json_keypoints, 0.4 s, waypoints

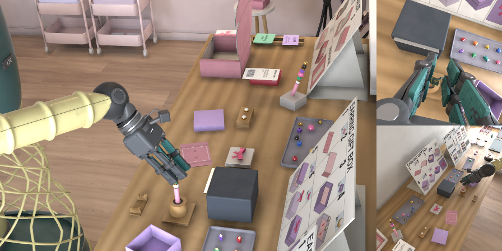R 765 -323 138, 60 -5 -80, -7 -100 0, 20. Camera 1055 -1343 945, -20 82 -54, 98 19 -8
{"arm": {"points": [692.4, -318.0, 234.0, 766.1, -303.7, 138.3, 763.2, -343.2, 138.4]}}

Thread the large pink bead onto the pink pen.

{"arm": {"points": [693.0, -316.9, 289.6, 766.6, -302.6, 193.8, 763.8, -342.1, 194.0]}}
